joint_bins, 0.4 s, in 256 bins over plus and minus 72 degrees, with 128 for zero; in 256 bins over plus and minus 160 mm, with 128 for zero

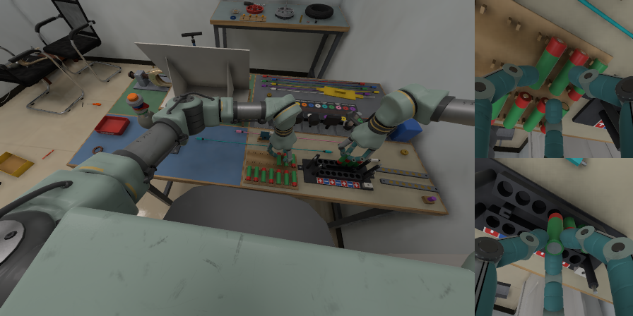R joints 105 56 -126 101 -108 76 -70, 474 -363 104, 0 0 -100, 1 -100 0, 12, tips 0 -14 146, 13 8 145, -12 6 146. L joints 72 1 -88 81 -133 92 23, 469 -125 54, 0 -20 -98, 87 -48 10, 33, tips 0 24 147, 21 -12 147, -22 -12 147. Torso joints 396. Base. Camera 94 7 615, 51 8 -86, 14 -99 0

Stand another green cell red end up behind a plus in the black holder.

127 128 128 128 128 127 129 0 128 128 128 128 128 128 128 128 128 127 128 127 126 128 126 127 60 128 128 128 128 128 128 128 128 128 128 128 128 128
